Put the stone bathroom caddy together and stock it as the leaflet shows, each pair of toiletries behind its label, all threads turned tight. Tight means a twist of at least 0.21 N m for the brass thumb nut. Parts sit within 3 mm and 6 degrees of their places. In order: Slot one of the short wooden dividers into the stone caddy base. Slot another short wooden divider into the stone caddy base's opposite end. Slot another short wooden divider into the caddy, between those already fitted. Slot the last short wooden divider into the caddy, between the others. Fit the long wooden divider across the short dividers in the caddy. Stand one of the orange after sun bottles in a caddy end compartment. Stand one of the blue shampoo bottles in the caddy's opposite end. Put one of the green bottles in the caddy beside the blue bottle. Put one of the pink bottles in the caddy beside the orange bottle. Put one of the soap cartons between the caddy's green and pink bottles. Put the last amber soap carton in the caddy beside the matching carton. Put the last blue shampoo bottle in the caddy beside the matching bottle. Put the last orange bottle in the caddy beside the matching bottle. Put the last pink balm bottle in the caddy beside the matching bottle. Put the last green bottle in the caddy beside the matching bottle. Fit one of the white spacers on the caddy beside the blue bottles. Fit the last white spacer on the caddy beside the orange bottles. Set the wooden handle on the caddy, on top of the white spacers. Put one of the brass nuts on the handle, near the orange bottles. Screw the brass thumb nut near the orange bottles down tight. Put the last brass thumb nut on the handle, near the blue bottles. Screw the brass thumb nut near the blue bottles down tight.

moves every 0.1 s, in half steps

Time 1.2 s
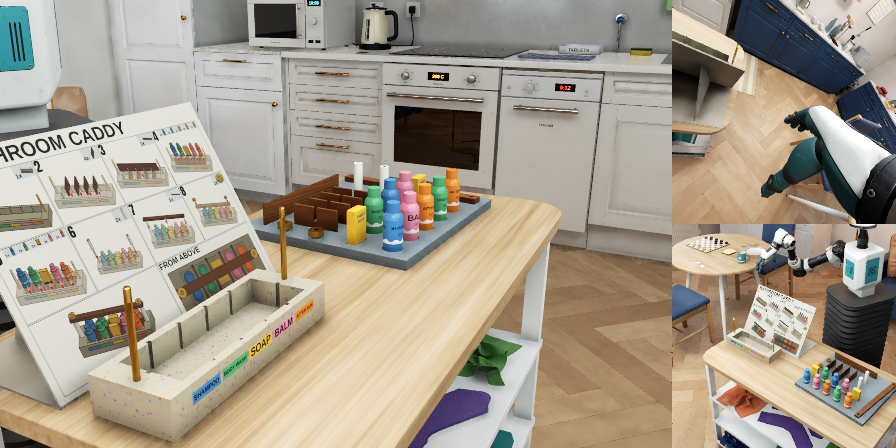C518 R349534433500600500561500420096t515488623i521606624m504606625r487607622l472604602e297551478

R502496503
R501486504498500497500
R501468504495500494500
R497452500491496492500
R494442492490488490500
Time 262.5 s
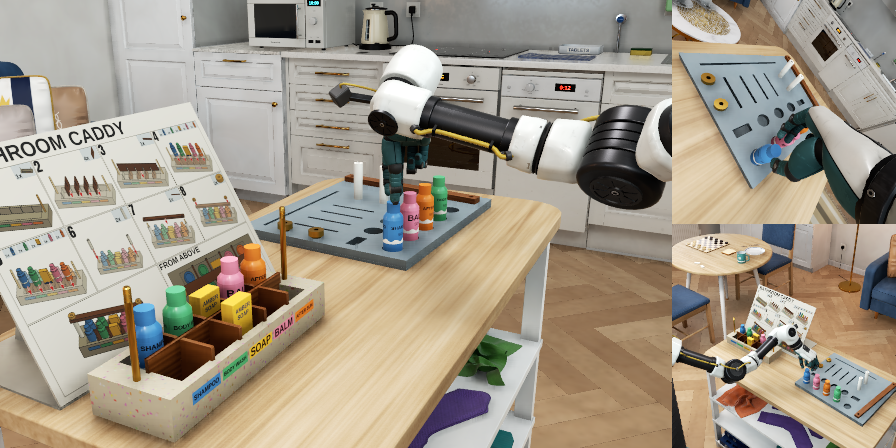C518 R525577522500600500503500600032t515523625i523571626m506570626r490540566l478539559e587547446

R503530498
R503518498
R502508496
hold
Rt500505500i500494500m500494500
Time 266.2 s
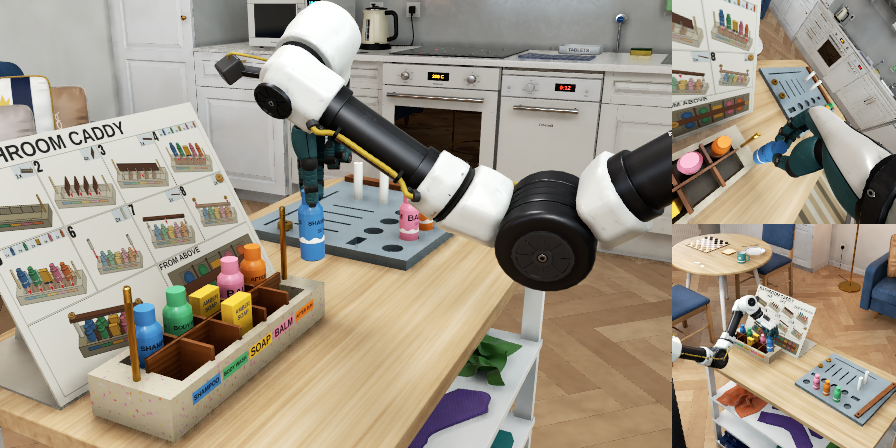C518 R492561465500600500499500600013t515531625i524561626m507558625r490543556l478542551e554557413

R443484400500498500500
R443486400500496500500
R443488400
R444492399498498501500
R444494399498498501500
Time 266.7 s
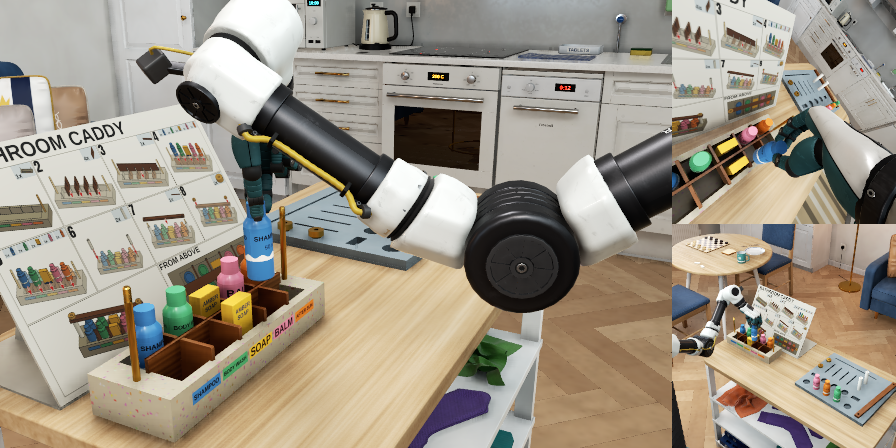C518 R477557440500600500497500600013t515531625i524561626m507558625r490543556l478542551e541553392

R444496399
R444498402500498500500
R448504407
R457512422
R469520441500498503500m499495498
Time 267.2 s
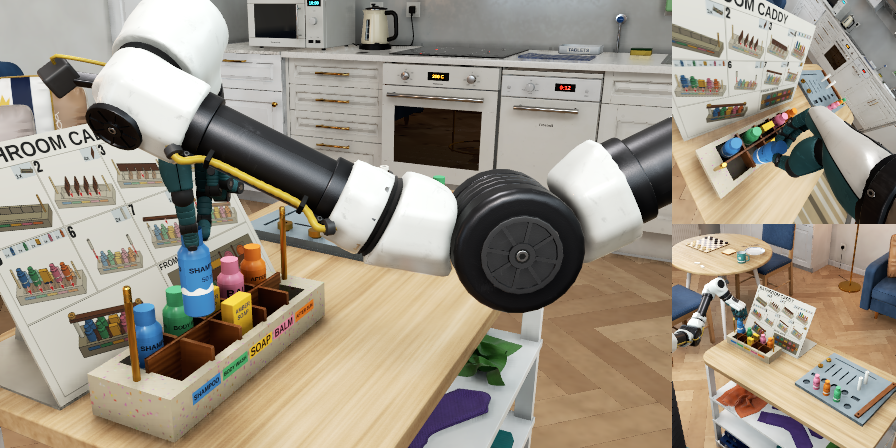C518 R463557417500600500496500600013t515531625i524561626m507558625r490543556l478542551e535545376

R482530464
R492530483
R499524493500500500500
R502512496
R502506496
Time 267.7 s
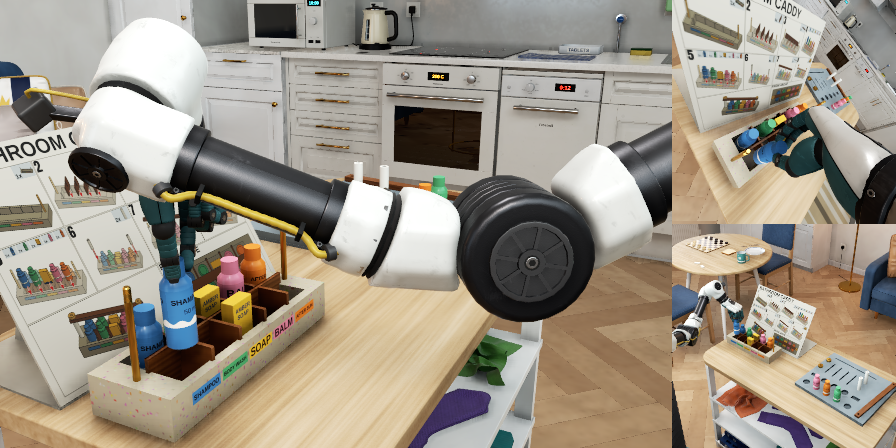C518 R460563412500600500495500600013t515531625i524561626m506558625r490543556l478542551e535546373

hold
R502502499
hold
hold
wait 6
R502506496500502503500
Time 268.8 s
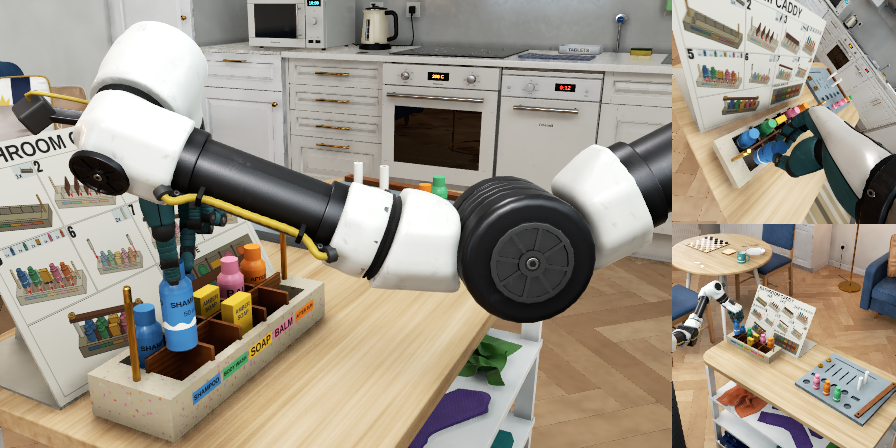C518 R460564412500600500495500600013t515531625i524561626m506558625r490543556l478542551e535546373

R502514496501504504500
R501532494501504504500
R500546497t501514496m500496499
R502556499501502502500
R502552499
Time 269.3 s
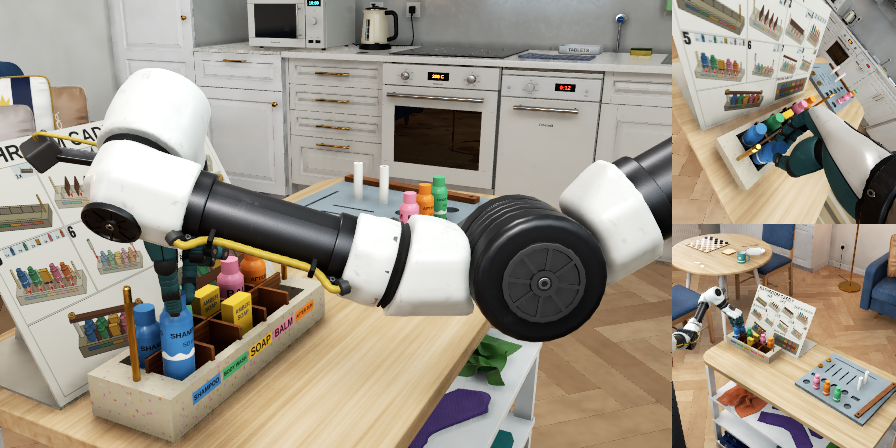C518 R460573412497600500498500600013t515531625i524561626m506559626r490543556l478542551e538550372

R502542499
R503530498t501511497i499493498m500497498
R502514499t500504499i500498499m500499499
Rt500499500i500501500m500501500
Rt500497500i500503500m500503500
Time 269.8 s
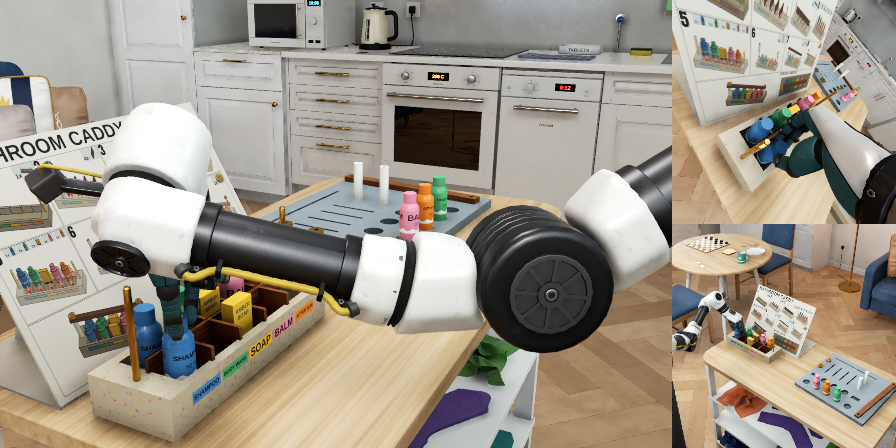C518 R460579412497600501498499600016t514530625i524563626m506560626r490543556l478542551e539552372

Rt500495500i499505500m500505500
Rt501492500i499508500m500510500r500500503l501498502
Rt501496500i500505500m500507500r500499504l500499503
Rr500498507l501498506
Rt500501500i500499500r500499504l500499504
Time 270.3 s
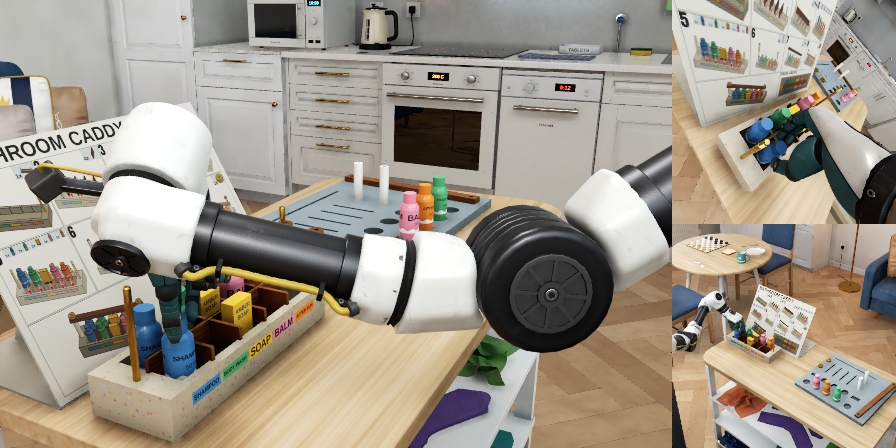C518 R460579412497600501498499600030t515524625i524570626m506569626r490541561l479540556e539552372

Rr500500504
Rr500500502l500500502
hold
Rr500500502
Rl500500501
Rr500500502
Rr500499501l500500501
R504496499500498500500
R510486503500494500500
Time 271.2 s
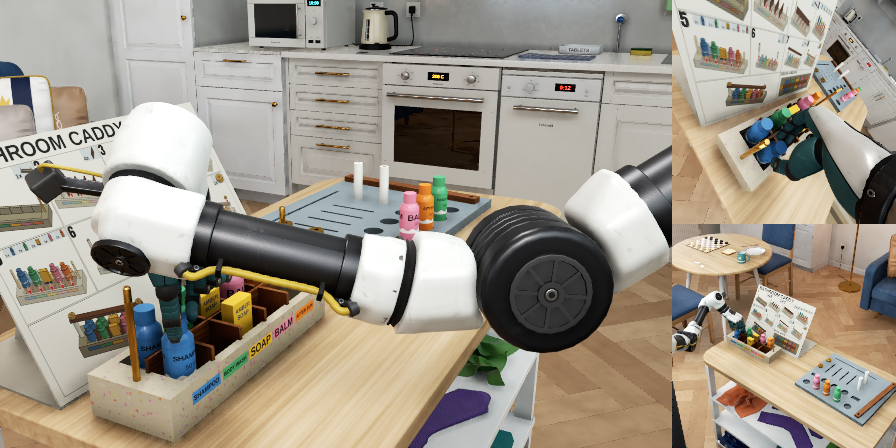C518 R460579412497600501498499600029t515524625i523569626m506569626r490540566l478539559e539552372

R513476507500490500500
R516466511500484500500
R515460513500480500500
R516454518500476500500
R516454521500474500500
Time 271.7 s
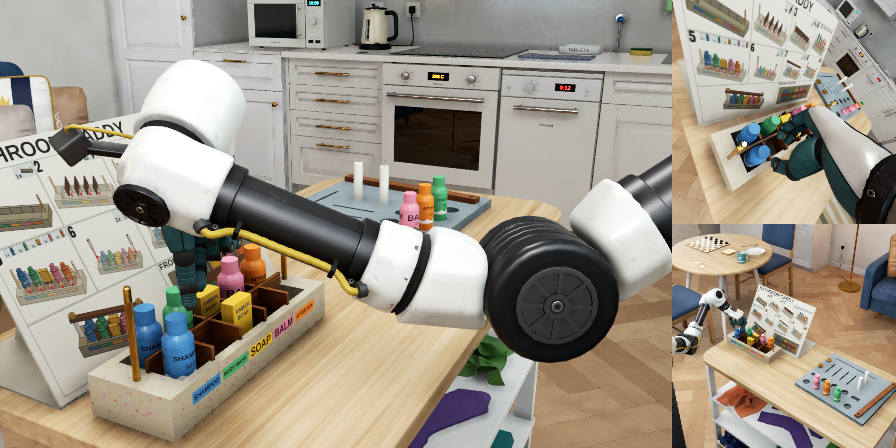C518 R463570415497600500483500599029t515524625i523569626m506569626r490540566l478539559e541555374

R514452522500474500500
R512458519502478499500
R508460517502484499500
R504474512500490500500
R502486506
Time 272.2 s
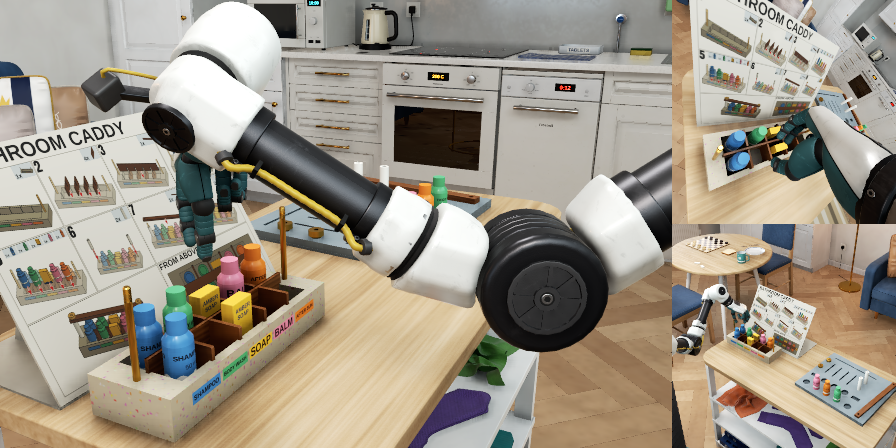C518 R466559420497600499467500594029t515524625i523569626m506569626r490540566l478539559e541555378

R503498500500498500500
hold
hold
hold
B499496499
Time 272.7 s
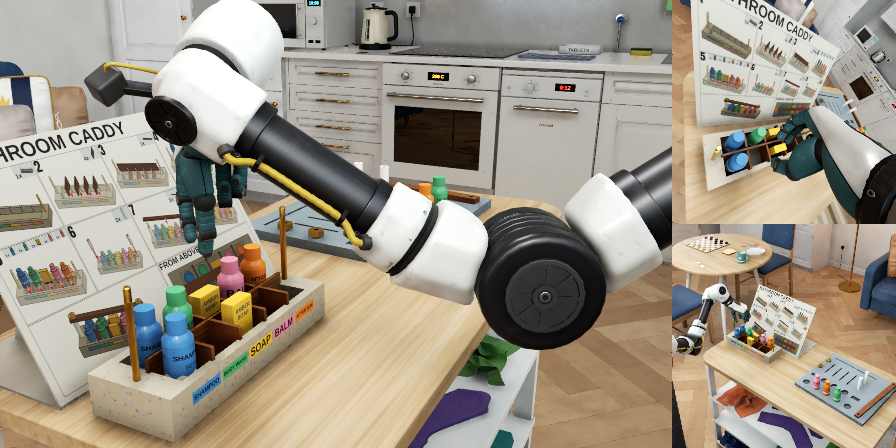C518 R466559421497600499466500594029t515524625i523569626m506569626r490540566l478539559e541555379

B498488497
B496479495
B495471492
B493464490
B492458488
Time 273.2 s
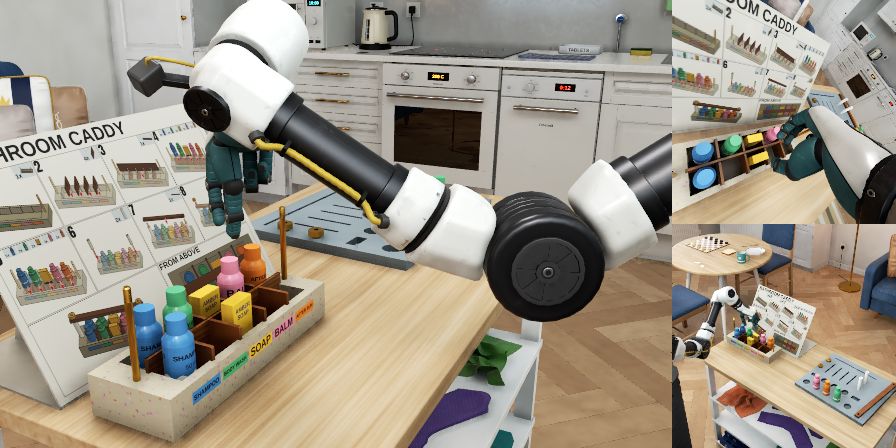C518 R472559437497600500469500595029t515524625i523569626m506569626r490540566l478539559e545555391

B490453488
B490449487
B489447486
B489445485
B489446485
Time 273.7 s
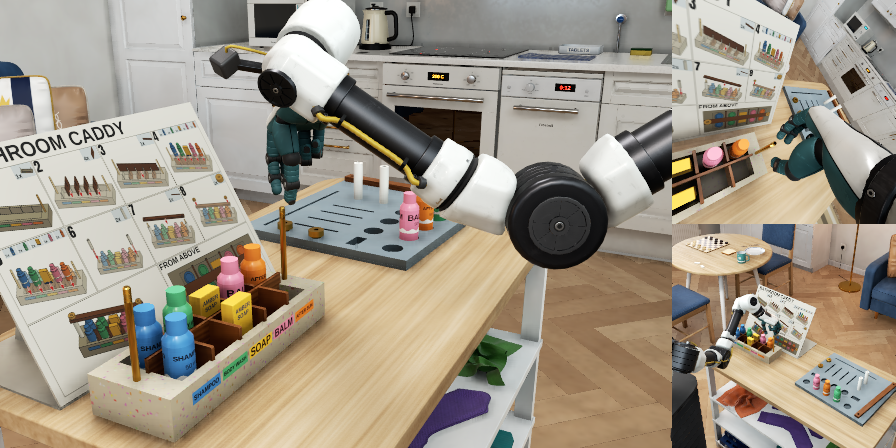C518 R487559470497600500473500596029t515524625i523569626m506569626r490540566l478539559e557555419

B490448486
B490452487
B491457488
B493462490
B495470492
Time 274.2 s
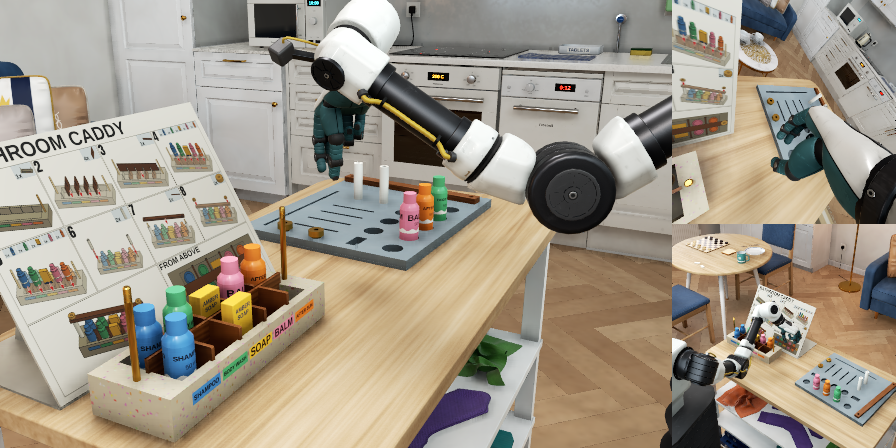C518 R500559497497600500477500597029t515524625i523569626m506569626r490540566l478539559e569555444

B496477494
B497486496
hold
hold
hold
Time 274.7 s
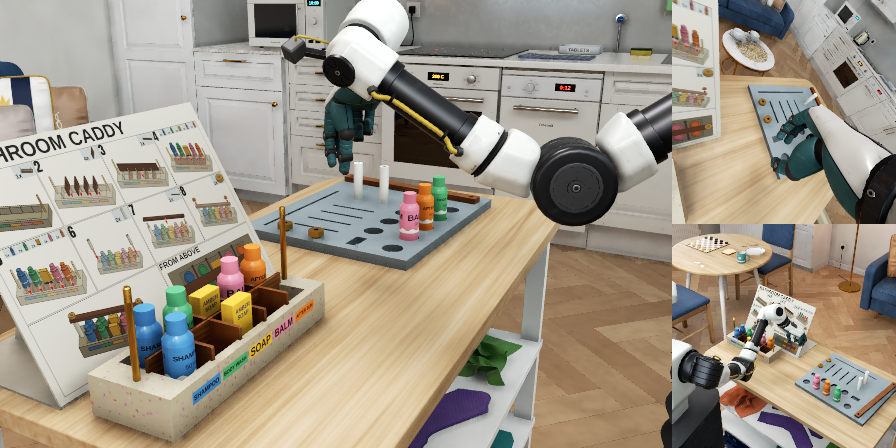C518 R503559502497600500478500598029t515524625i523569626m506569626r490540566l478539559e572554451

hold
hold
hold
hold
hold
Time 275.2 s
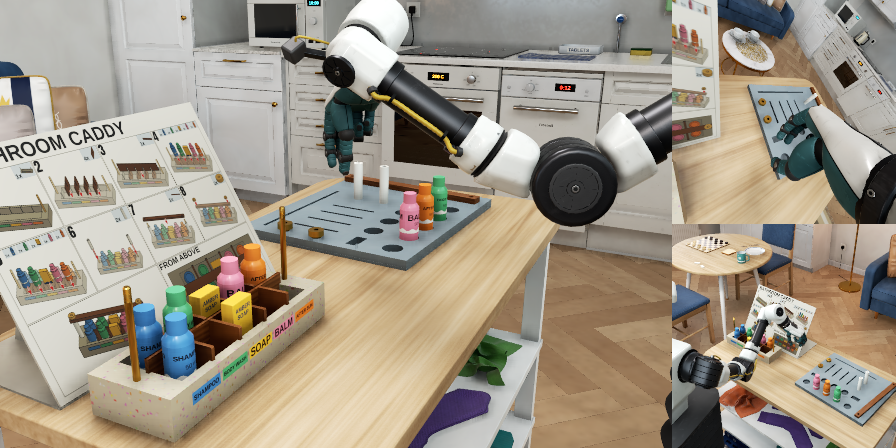C518 R503559503497600500478500598029t515524625i523569626m506569626r490540566l478539559e572555452

R503500498
R506502505500496500500
R513504513500490500500
R520504520500482500500
R525506526500474500500
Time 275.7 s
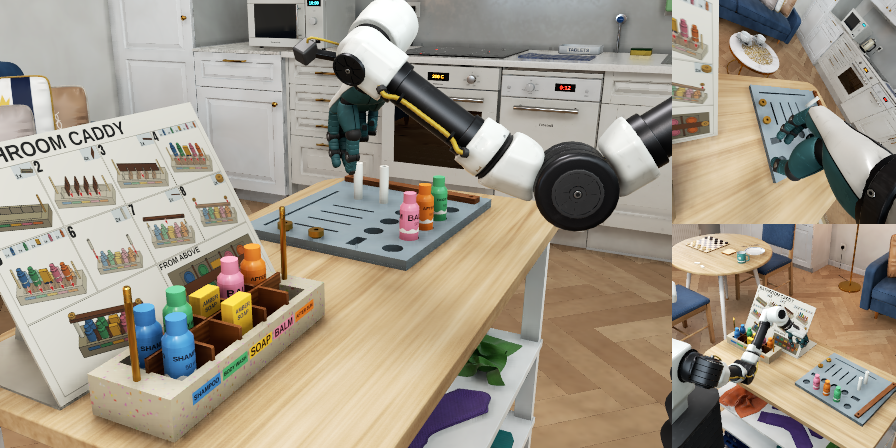C518 R506560506497600499470500595029t515524625i523569626m506569626r490540566l478539559e574557454

R530506532500468500500
R531508534500464500500t500499500i500502500m500502500
R531508534500462500500
R531508534502460499500
R530506532502458499500
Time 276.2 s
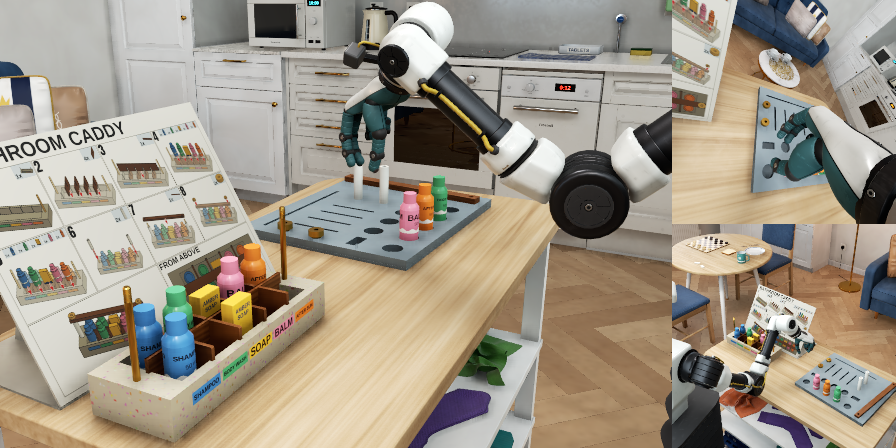C518 R513562515498600499441500581032t515524625i523570626m506571626r490540566l478539559e584563466

R531506529500458500500
R528506529500460500500
R528506529500460500500
R526506528500460500500
R526506528500460500500
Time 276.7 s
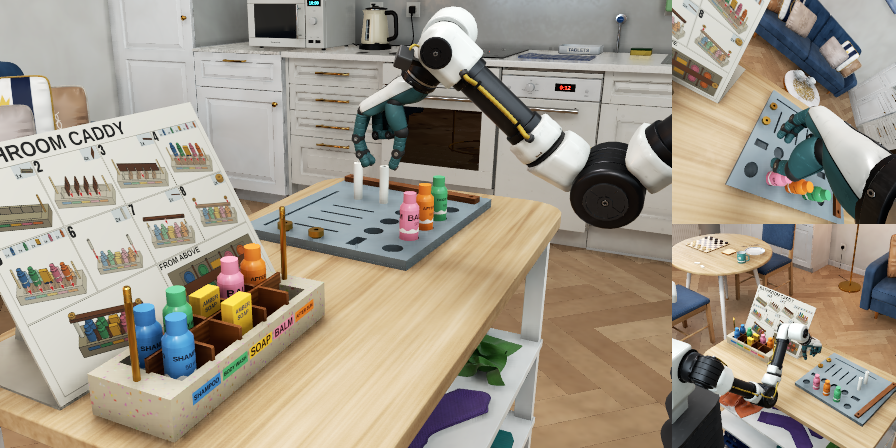C518 R520563523499600499416500555032t515524625i523571626m506571626r490540566l478539559e597565482

R526506528500460500500
R526506528501458502500
R526506528501458502500
R526508528498460501500
R526508528498460501500
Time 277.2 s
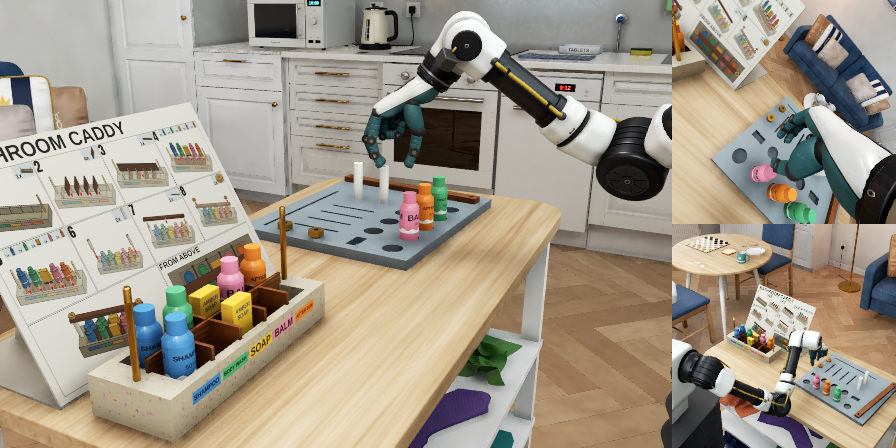C518 R526565530500600499402500522032t515524625i523571626m506571626r490540566l478539559e612559499

R528506529500460500500
R528506529500460500500
R528506529500460500500
R529508531501460502500
R531506534501458502500
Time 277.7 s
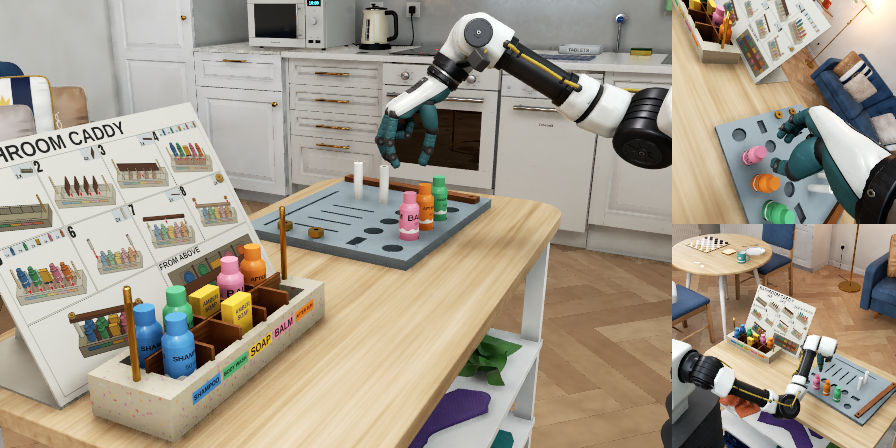C518 R533567539500600500401500486032t515524625i523571626m506571626r490540566l478539559e622550509

R531508534500460500500
R533508535500460500500
R531512534500464500500
R530516532500470500500
R524524524500478500500
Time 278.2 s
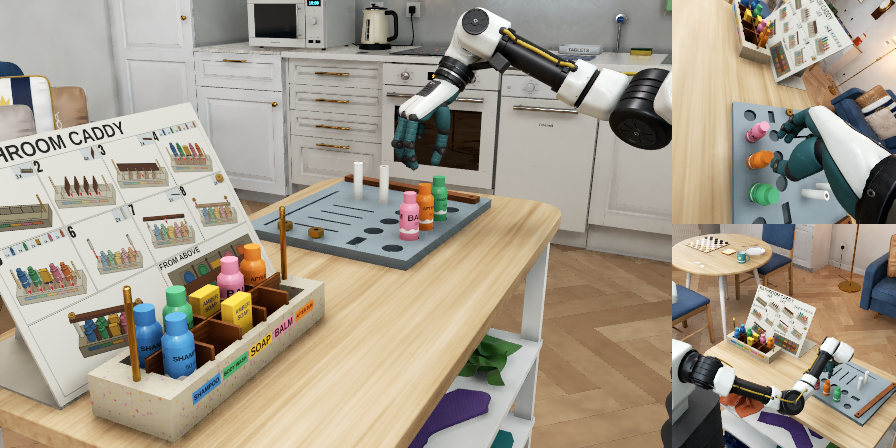C518 R541570548500600499410500457032t515524625i523571626m506571626r490540566l478539559e622543513

R517530515500486500500
R509526505
R504520499
R503510498503500500500
R502506496
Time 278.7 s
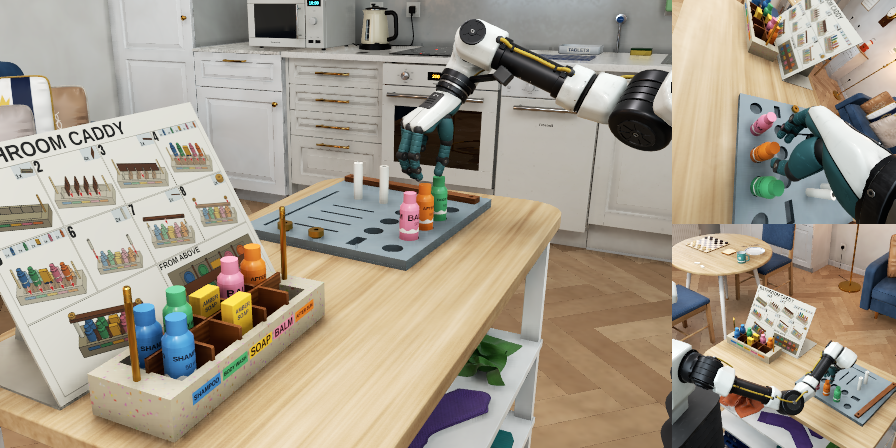C518 R542575549500600500412500453032t515524625i523571626m506571626r490540566l478539559e622544513

hold
hold
hold
R499508496
R497516492
R497524492
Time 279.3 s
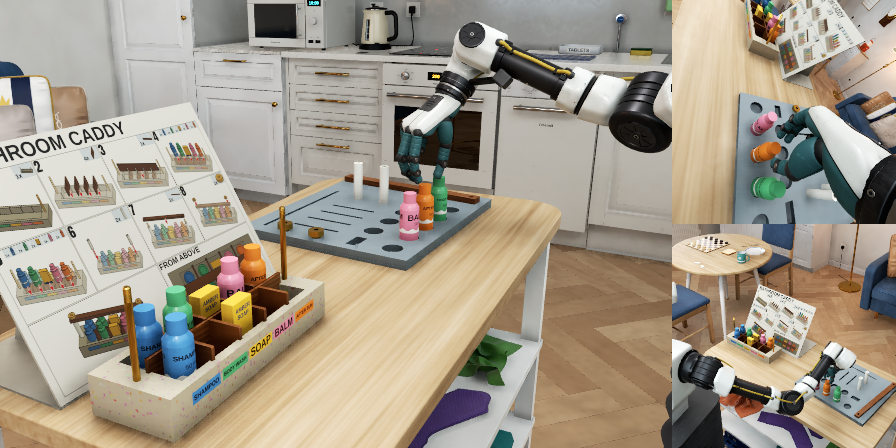C518 R542576549500600500412500453032t515524625i523571626m506571626r490540566l478539559e622545513

R499528496500500500500
R502526499
R502518499
R502508496500500500500
R502504496
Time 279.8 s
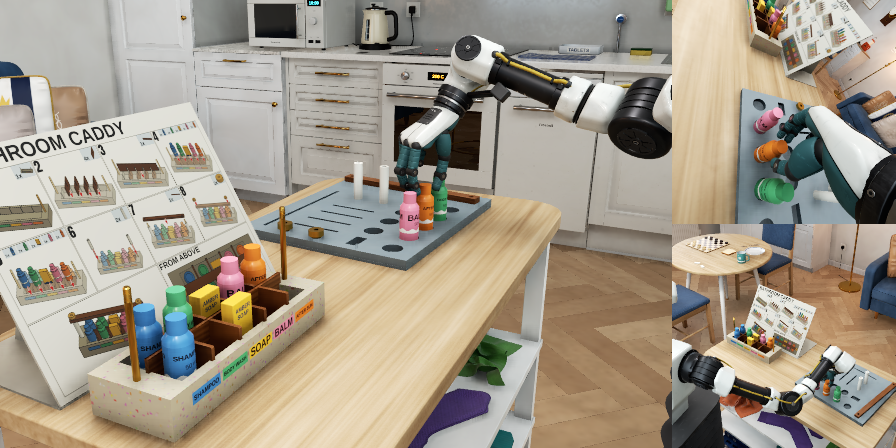C518 R541582549500600500412500453032t515524625i523571626m506571626r490540566l478539559e621547511

hold
Rt500507500i500493500m500494500
hold
Ri500492500m500494500
Rt500505499i500492499m500494499
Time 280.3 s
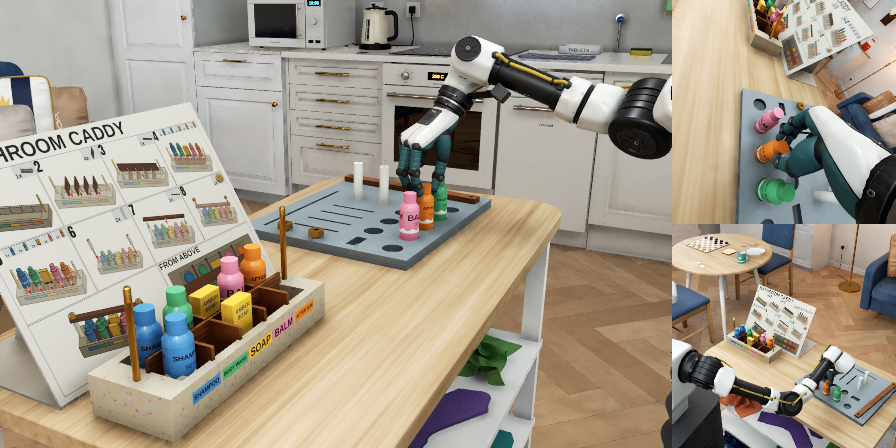C518 R541582549500600500412500453020t515530625i523564626m506565626r490540566l478539559e621547511

Rt500505499i500492499m500494499
Rt500501500i500498499m500495500
Rm500496500
Rt501506498i499495498m500500499
Rt501511497i499493498m500498498r500500497l501500498
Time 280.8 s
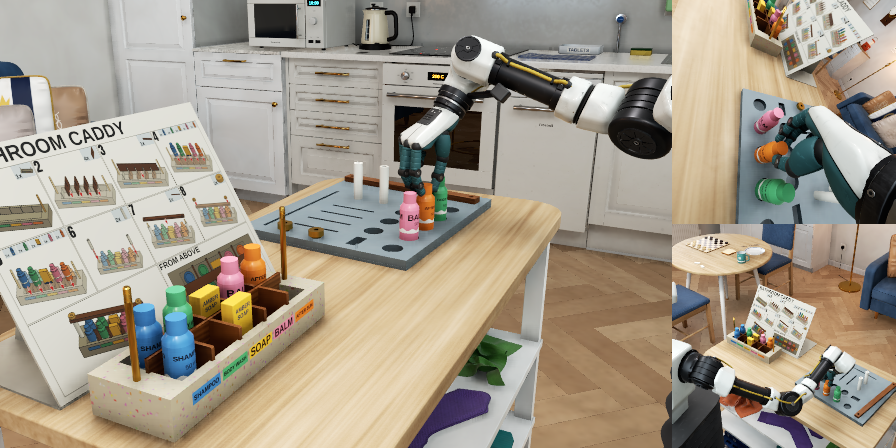C518 R541582549500600500412500453016t515529625i524561626m506560625r490540566l478539559e621547511

Rt501512496
Rm500497499r500500497l501501497
Rt502510498r500500497
Rt502510498i499493498m500496499l500500498
Rr500500497l500500498
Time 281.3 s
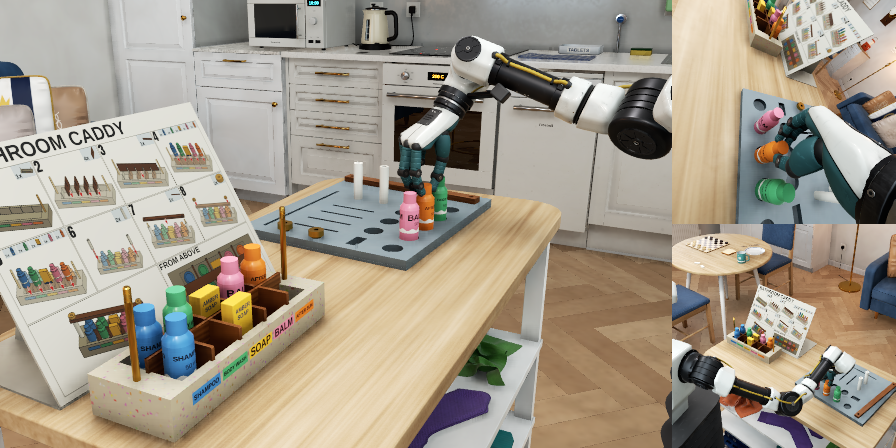C518 R541582549500600500412500453015t514531624i524561626m506561625r491540562l479540556e621547511

Rm500496498r500500497l500500498
Rt503511497i498493498l500501498
R500492497r500501497l500501498
R500478497l500501498
R500458497
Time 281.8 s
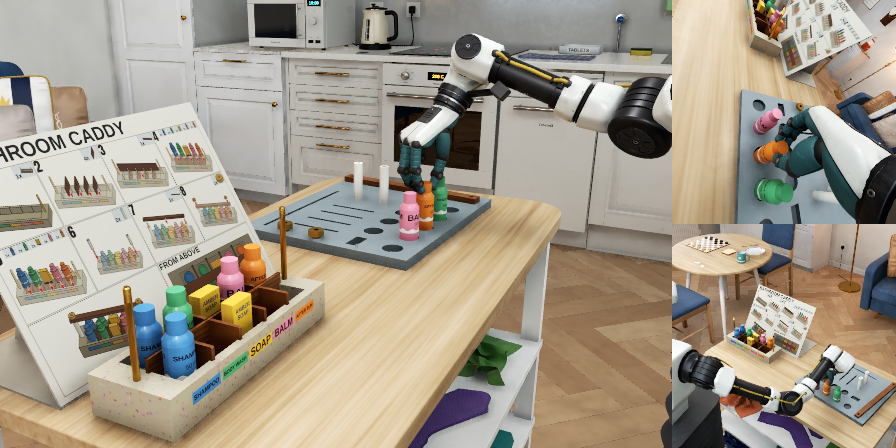C518 R541580549500600500412500453014t515531625i524561626m506560625r491541558l479541553e621546512

R503440498t502512497i499492498r499501499l500501498
R503424498
R503410498
R498414481t502513496i498491497m500496498r500502499
R492430458m500495498
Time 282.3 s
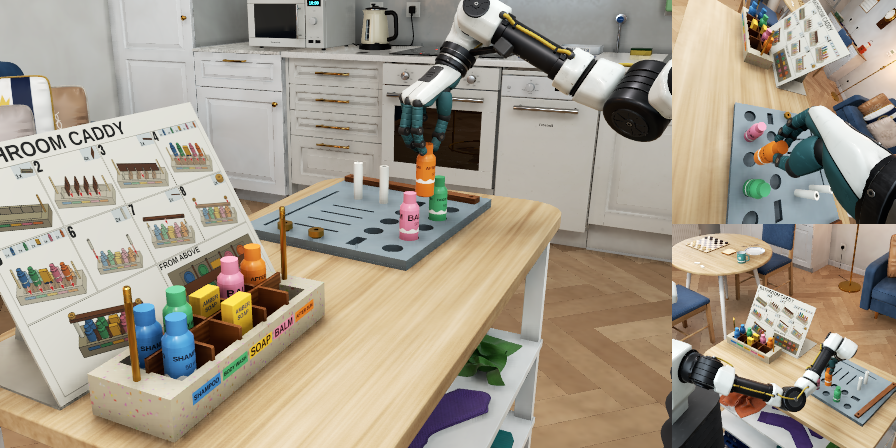C518 R541561548500600500412500453014t515531624i524561626m506560625r490542556l478542551e620540515

R485454428500498500500
R479476405
R471492391
R466498387499498498500
R460500390
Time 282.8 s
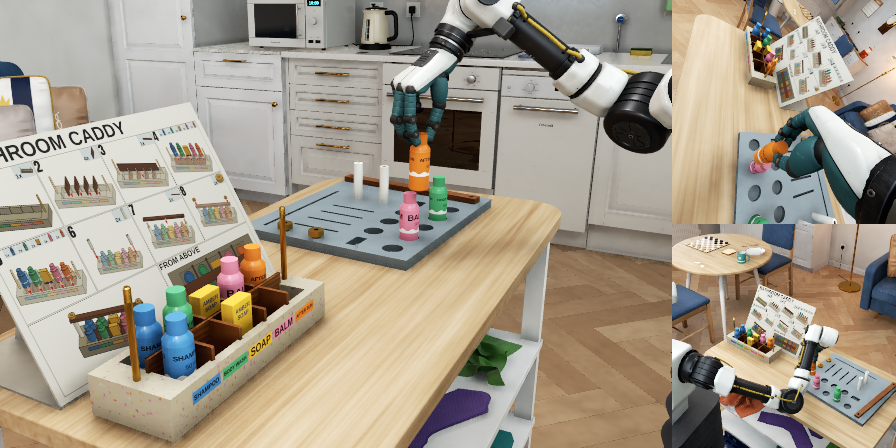C518 R536555528500600500412500452014t514531624i524561626m507560625r490543556l478542551e618546511

R455502390498496501500
R451504391498496501500
R448504394500496500500
R442502396
R441502401500498500500
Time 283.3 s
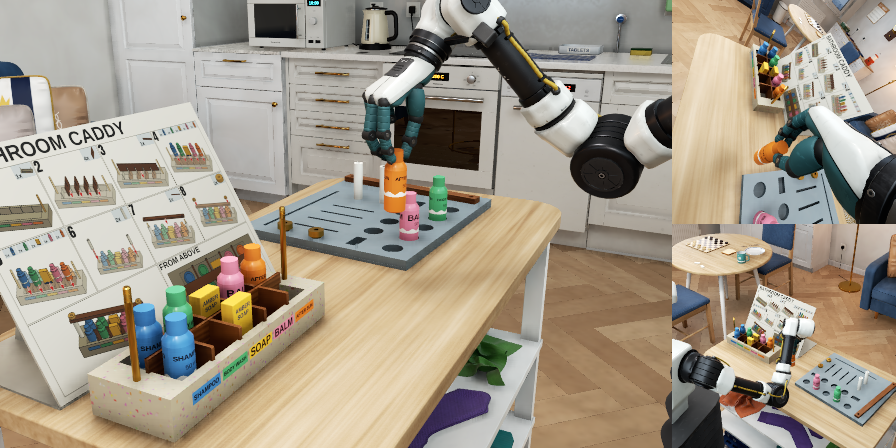C518 R522555499500600500414500449014t514531624i524561626m507560625r490543556l478542551e599558492

R434502402500496500500
R432504406
R427502410
R425502414501498502500
R419502416501496502500
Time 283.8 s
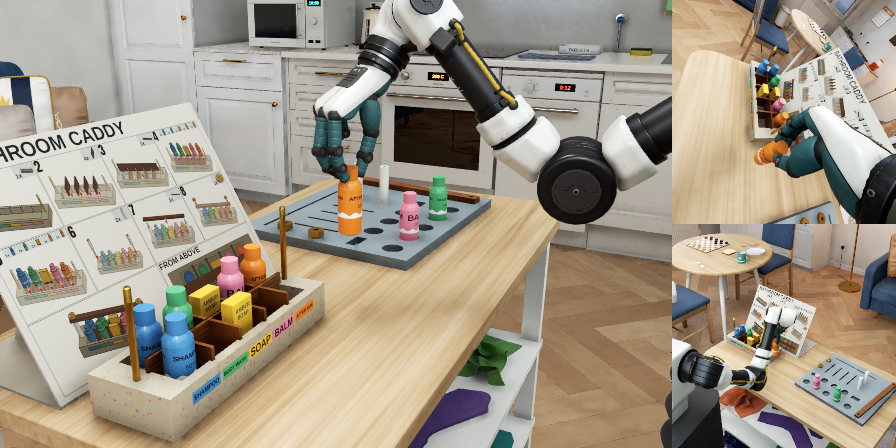C518 R504556476500600499415500448014t514531624i524561626m507560625r490543556l478542551e578558465

R419504421
R422506429
R431512440501498502500
R450522458
R470530475
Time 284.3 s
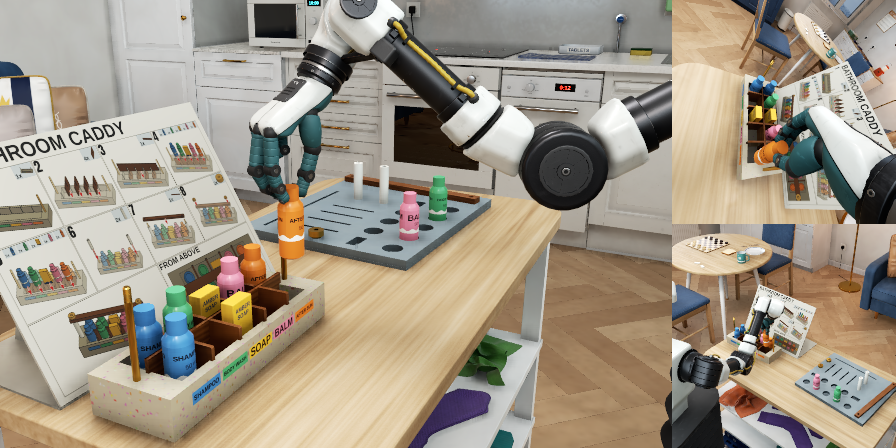C518 R485558460501600500416501445014t514531624i524561626m507560625r490543556l478542551e568549450

R486530488
R496522495
R500514497
Rt503514496
hold
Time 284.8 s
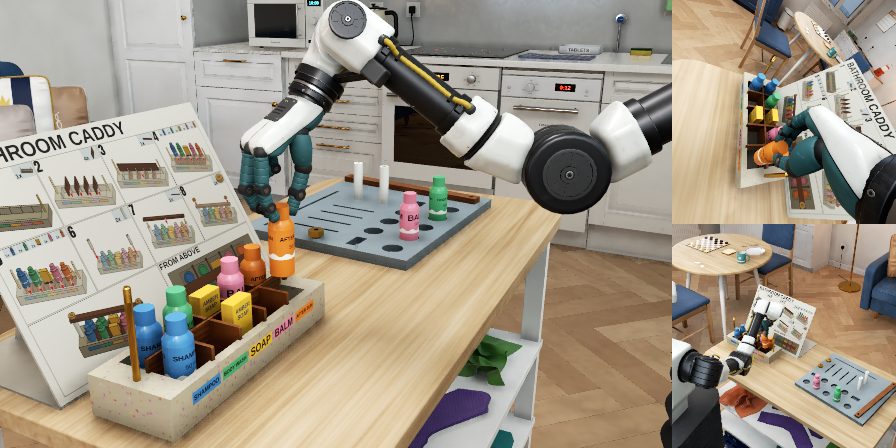C518 R483563459500600500416500446014t514531624i524561626m507560625r490543556l478542551e569550448

hold
hold
R502502499
R502504499
hold
R502502499
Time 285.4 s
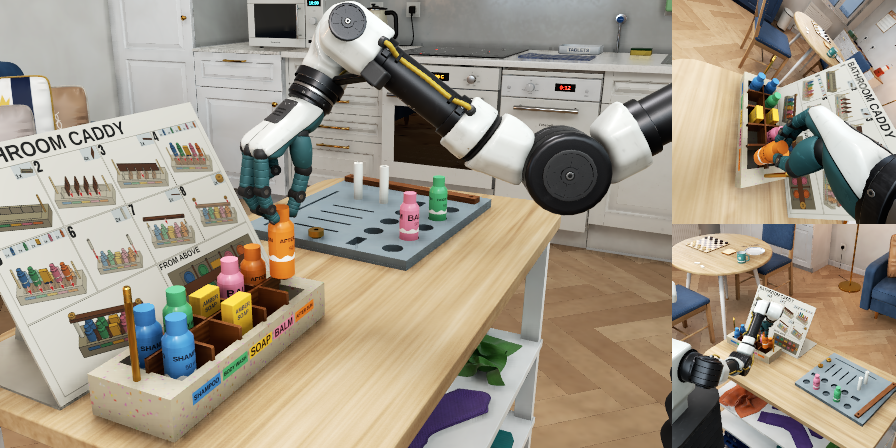C518 R483564459500600500416500446014t515531624i524561626m507560625r490543556l478542551e569550448

hold
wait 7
R502506499497502500500
R502514499494504499500
R503532498494504499500
R503548498494504499500
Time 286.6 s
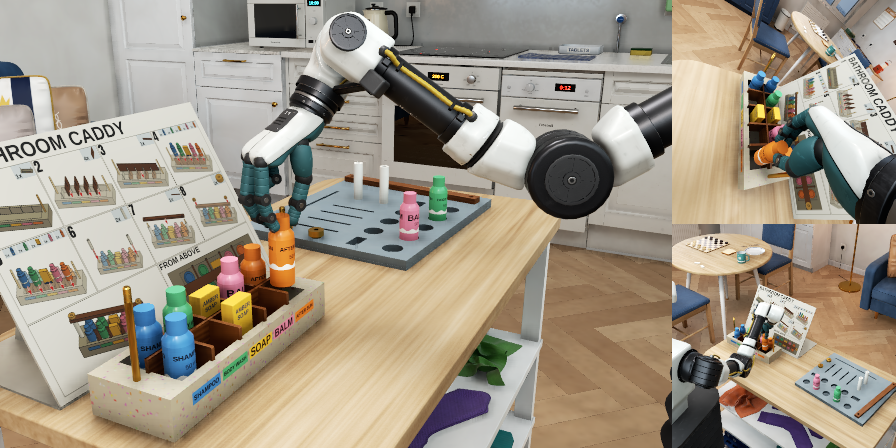C518 R483567459500600497415499447014t515531624i524561626m507560625r490543556l478542551e570552449

R503556498
R502556499
R500542497
R502532499t503510497i499493498m499497499
R502514499t501504499i500498499m500499499
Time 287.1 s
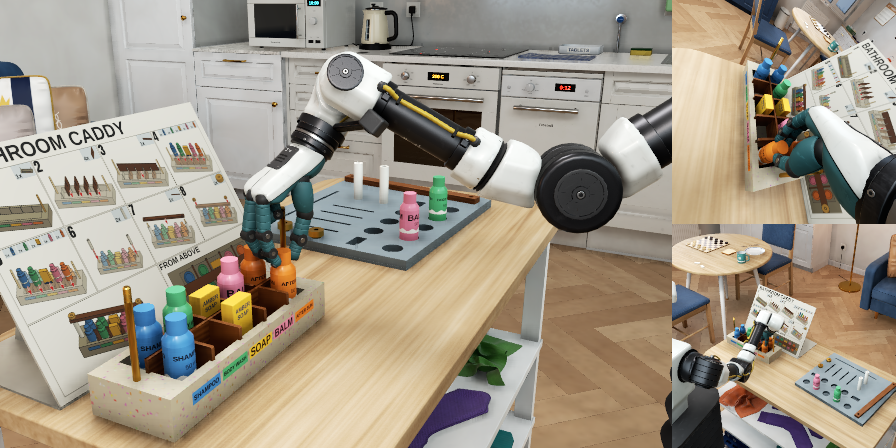C518 R484579459501600495414498448014t515531624i524561626m506560625r490543556l478542551e573556449

Rt500499500i500501500m500501500
Rt500497500i500503500m501503500
R500502497t500495500i500505500m500505500
Rt500493500i500509499m500508500r500498504l500498503
Rt500496500i499506500m500506501r500499503
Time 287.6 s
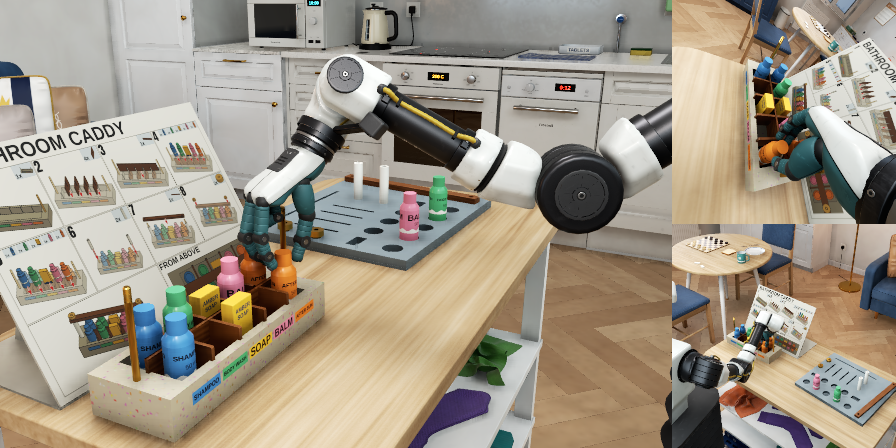C518 R484579459501600495414498448028t515525624i524568626m507567625r490542558l478541552e573556449

Rt500499500i499503500r500498507l501498506
Rr500500504l500499503
Ri500499500r500500504
Rr500500502l500500502
Rr500500502
Rr500500502
Rr500500502l500500502
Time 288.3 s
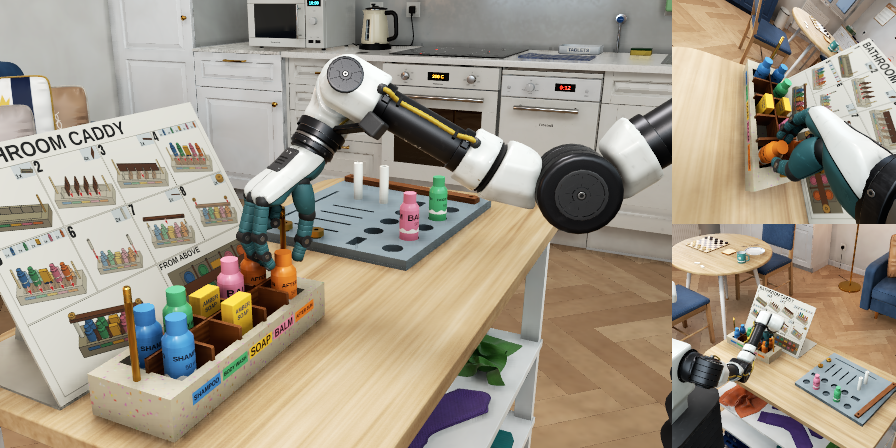C518 R484579459501600495414498448029t515525624i524569626m507569626r490541565l478540558e573556449

Rr500499501
Rr500499501
R500498497l501500501
hold
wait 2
R503486498
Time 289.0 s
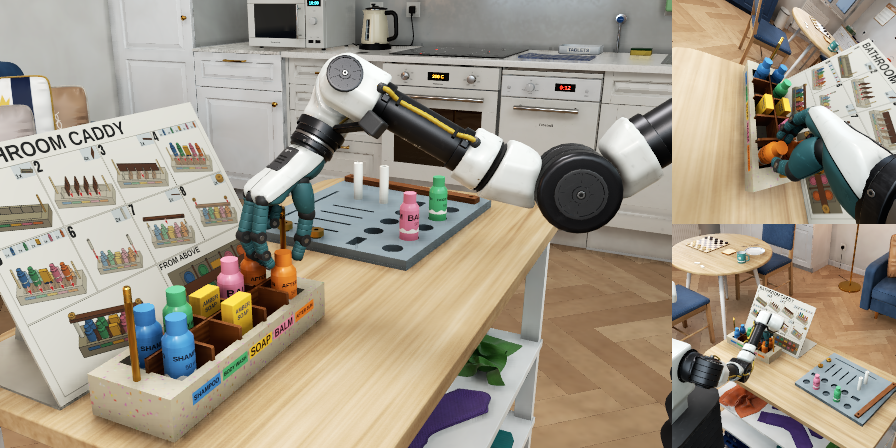C518 R483579459501600495414498448029t515525624i524569626m507569626r490540566l479539560e573556449

R504470499
R516454508
R532448521t500498500i500502500m500502500
R548442536
R561444546
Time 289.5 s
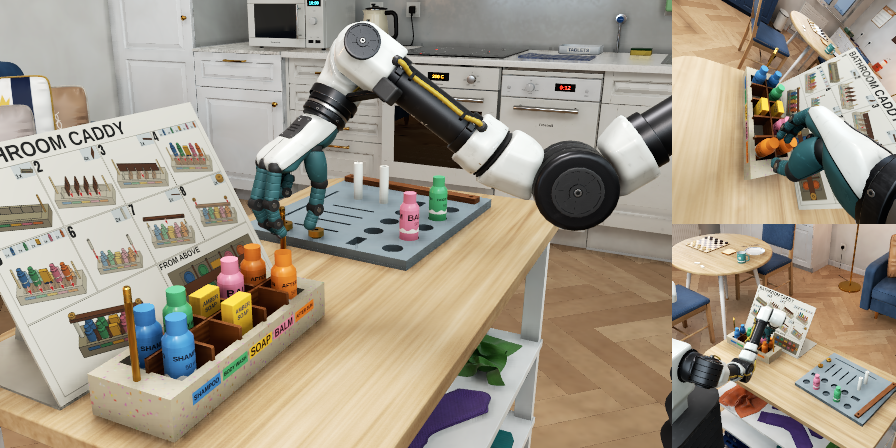C518 R489568463500600495414498448032t515523624i524570626m507570626r490540566l479539560e573556452

R572464560503502500500
R580490570
R581506579502502499500
R580510587
R576510591502502499500
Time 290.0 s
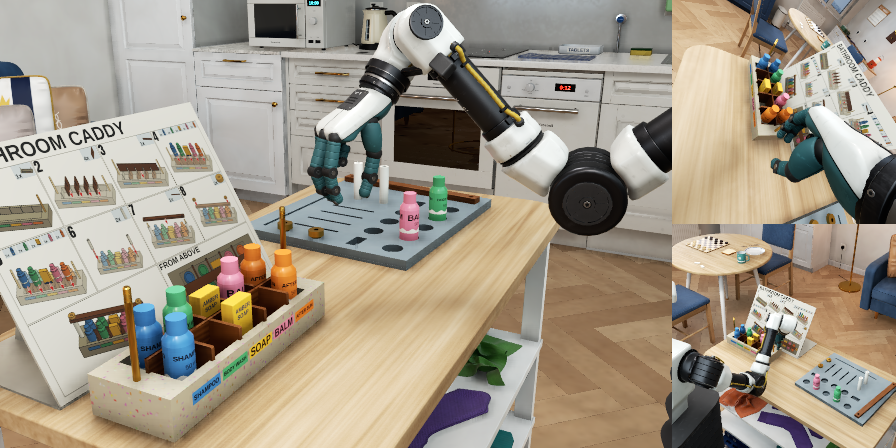C518 R508564481500600497414498450033t514523624i524571626m507571626r490540566l479539560e586563470

R571510594
R564510595502502499500
R560510600502502499500
R556508601502502499500
R550508603503502500500
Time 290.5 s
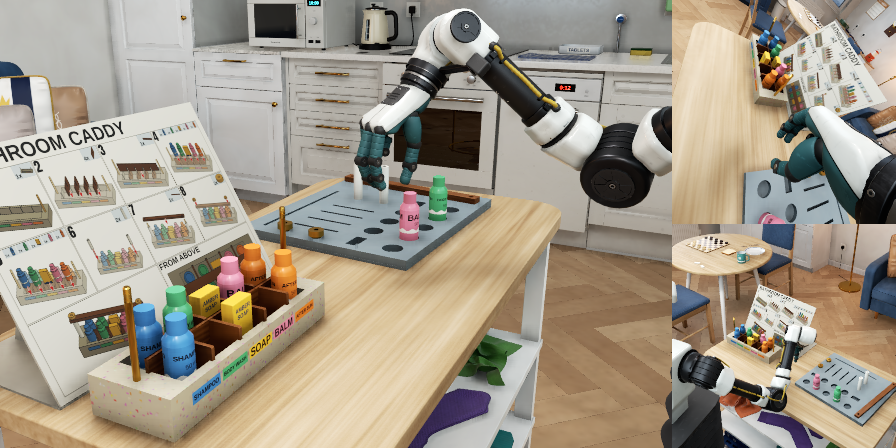C518 R522566504500600499413500451033t514523624i524571626m507571626r490540566l479539560e607560496

R542508606
R538510605501502502500
R531512595
R523518578
R513526553502502499500
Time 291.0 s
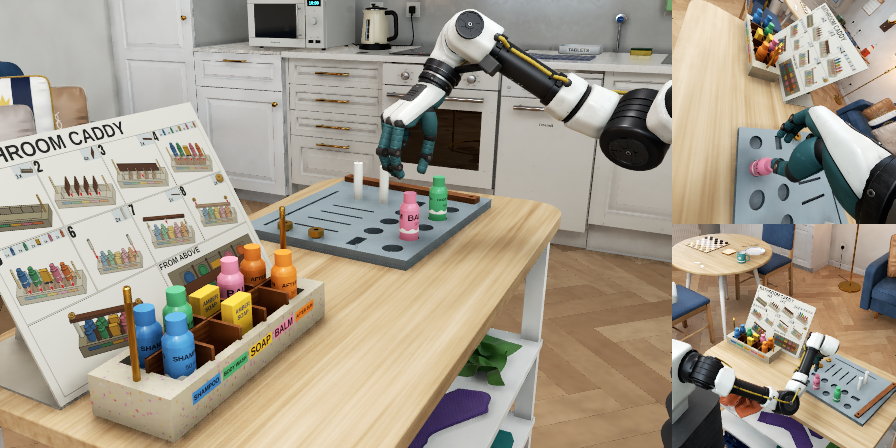C518 R532569531500600499412499452033t514523624i524571626m507571626r490540566l479539560e617550508

R508532529
R503528510
R503518500
R503510498
hold
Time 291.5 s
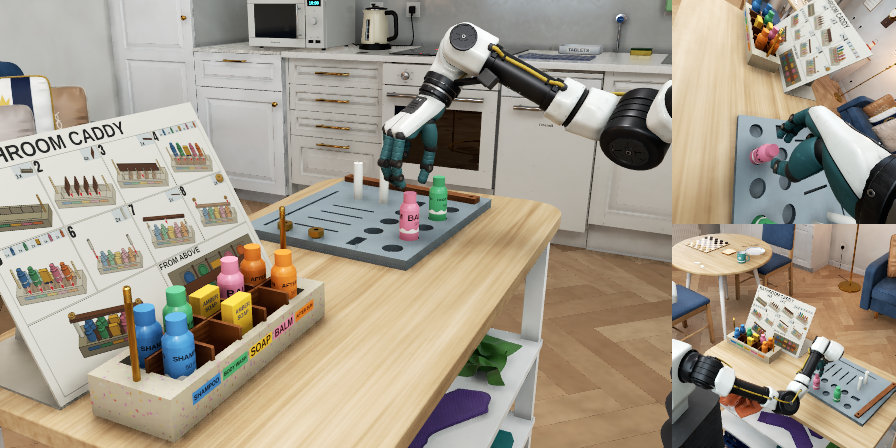C518 R533575535500600500412500453033t514523624i524571626m507571626r490540566l479539560e617550508

R500502497
hold
hold
hold
R502514499
